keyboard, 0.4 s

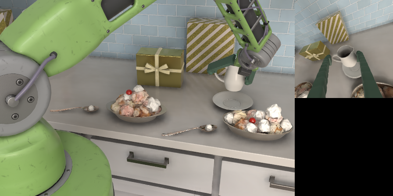R 283 511 1108, -3 59 81, 95 26 -15, 115. Camera 644, -1 48 88, 100 3 0

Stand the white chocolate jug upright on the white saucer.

> d2 f15 w6 x11
